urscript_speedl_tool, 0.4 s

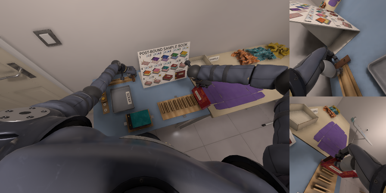R 383 573 375, 14 99 -5, 96 -12 26, 0, tips 15 41 124, 24 54 125, 5 54 125, -9 40 61, -20 38 54. L -112 716 567, -5 99 16, -96 0 -28, 10, tips 15 -30 124, 15 -67 126, 6 -43 74, -10 -40 66, -22 -39 60. Base. Head 13 63. Camera 735, 0 89 45, 100 0 0

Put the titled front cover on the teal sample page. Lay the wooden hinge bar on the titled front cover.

speedl(in_tool([-0.027, 0.018, -0.131, 0.42, 0.16, 0.11]), a=5) # right
rq_move(254) # right
set_thumb([0.000, 0.000, 0.000]) # right
set_index([0.000, 0.000, 0.000]) # right
set_middle([0.000, 0.000, 0.000]) # right
set_ring([0.000, 0.000, 0.000]) # right
set_little([0.000, 0.000, 0.000]) # right
speedl(in_tool([0.001, 0.001, -0.002, 0.00, 0.00, 0.00]), a=5) # left
rq_move(255) # left
set_thumb([0.002, -0.005, -0.001]) # left
set_index([0.003, 0.013, -0.002]) # left
set_middle([0.000, 0.000, -0.008]) # left
set_ring([0.000, 0.000, -0.006]) # left
set_little([0.002, 0.000, -0.006]) # left
set_base([0.000, 0.000, 0.000])
set_head([0.00, 0.00])
